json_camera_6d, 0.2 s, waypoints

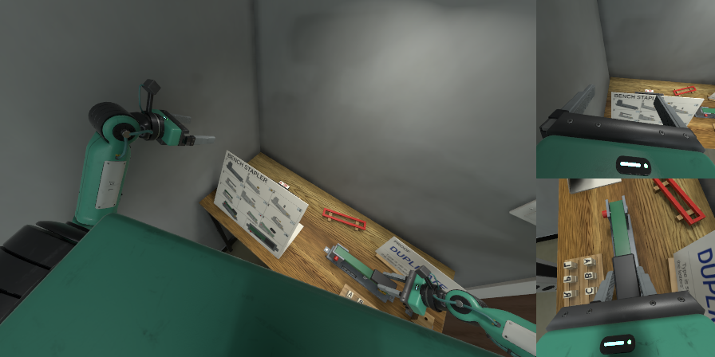R 414 365 658, -47 16 87, 65 -61 46, 41. L -213 -150 567, 53 -16 83, 73 60 -34, 110. Base. Camera 836, 0 -60 -80
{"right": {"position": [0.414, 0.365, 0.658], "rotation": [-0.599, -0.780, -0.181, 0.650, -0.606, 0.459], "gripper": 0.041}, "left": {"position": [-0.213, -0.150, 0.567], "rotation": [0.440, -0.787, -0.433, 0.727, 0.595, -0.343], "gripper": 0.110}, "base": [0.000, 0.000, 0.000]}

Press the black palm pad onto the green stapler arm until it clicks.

{"right": {"position": [0.414, 0.367, 0.661], "rotation": [-0.600, -0.780, -0.180, 0.650, -0.606, 0.458], "gripper": 0.001}, "left": {"position": [-0.213, -0.150, 0.568], "rotation": [0.439, -0.787, -0.432, 0.727, 0.594, -0.344], "gripper": 0.110}, "base": [0.000, 0.000, 0.000]}
